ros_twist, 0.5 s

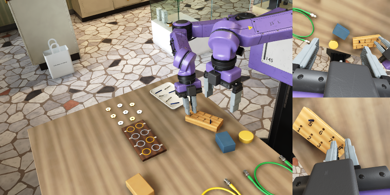R 528 -117 61, 9 24 -97, 94 -35 0, 18. L 568 68 236, 0 0 -100, 0 -100 0, 94. Camera 1116 541 778, -41 -70 -59, -81 57 -10

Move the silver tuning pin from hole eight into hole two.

right_twist: {linear: {x: 0.001, y: -0.001, z: -0.016}, angular: {x: 0.00, y: 0.00, z: 0.00}}
right_gripper: {position: 0.018}
left_twist: {linear: {x: 0.000, y: 0.000, z: 0.000}, angular: {x: 0.00, y: 0.00, z: 0.00}}
left_gripper: {position: 0.094}
